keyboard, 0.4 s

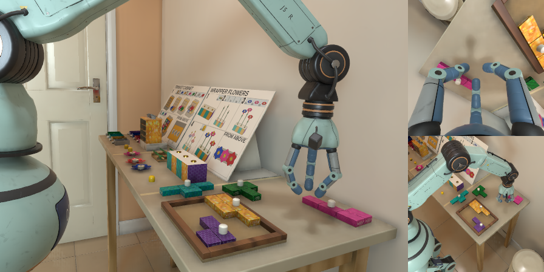R 229 211 599, -1 100 0, -64 -1 77, 30, tips 0 -23 147, 20 11 146, -20 12 147. Base. Camera 285, 1 18 98, 100 -4 0

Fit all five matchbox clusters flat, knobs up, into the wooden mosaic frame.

> d61 f13 w36
